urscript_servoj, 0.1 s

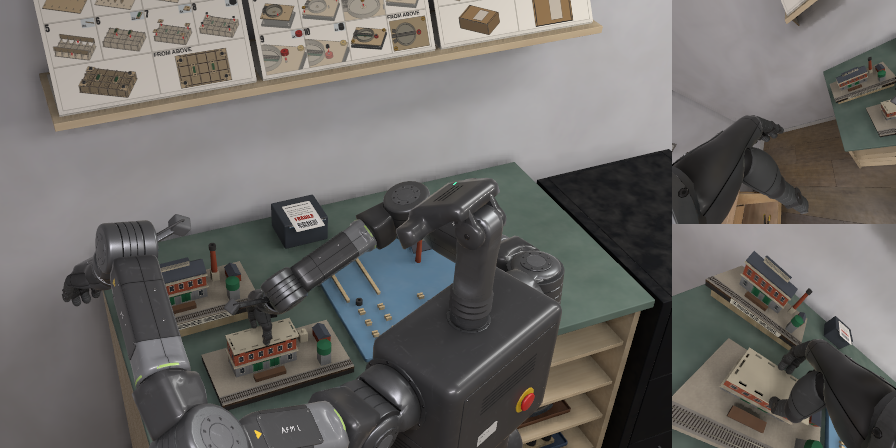R joints 86 10 -104 90 49 -85 110, 506 1 109, 1 1 -100, 92 -38 0, 43, tips 15 19 124, 23 75 125, 6 78 125, -10 43 57, -21 40 53. L joints 5 119 25 101 113 -76 23, 383 396 500, 0 0 -100, -100 0 0, 96, tips 15 12 123, 21 -106 124, 4 -106 125, -13 -107 122, -28 -104 102. Torso joints 392. Base. Camera -587 888 1454, 56 -57 -60, -71 -71 1
servoj([1.4944, 0.1799, -1.8181, 1.5694, 0.8574, -1.4845, 1.9186]) # right
rq_move(140) # right
set_thumb([0.015, 0.019, 0.124]) # right
set_index([0.023, 0.075, 0.125]) # right
set_middle([0.006, 0.078, 0.125]) # right
set_ring([-0.010, 0.043, 0.057]) # right
set_little([-0.021, 0.040, 0.053]) # right
servoj([0.0843, 2.0823, 0.4397, 1.7626, 1.9689, -1.3273, 0.3932]) # left
rq_move(0) # left
set_thumb([0.015, 0.012, 0.123]) # left
set_index([0.021, -0.106, 0.124]) # left
set_middle([0.004, -0.106, 0.125]) # left
set_ring([-0.013, -0.107, 0.122]) # left
set_little([-0.028, -0.104, 0.102]) # left
set_torso([0.392])
set_base([0.000, 0.000, 0.0000])

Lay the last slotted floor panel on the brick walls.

servoj([1.4918, 0.1688, -1.8156, 1.5639, 0.8573, -1.4895, 1.9215]) # right
rq_move(180) # right
set_thumb([0.016, 0.031, 0.122]) # right
set_index([0.024, 0.071, 0.125]) # right
set_middle([0.006, 0.071, 0.124]) # right
set_ring([-0.010, 0.042, 0.057]) # right
set_little([-0.020, 0.040, 0.053]) # right
set_base([0.000, 0.000, -0.0001])
